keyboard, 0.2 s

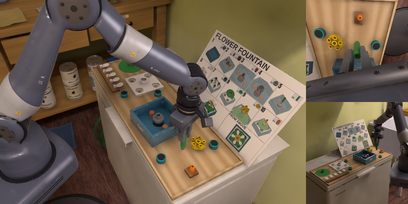R 102 625 537, 0 100 0, -68 0 -73, 17. Base. Camera 746, 0 67 75, 100 0 0

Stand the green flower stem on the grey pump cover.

> a21 r17 w40 x9
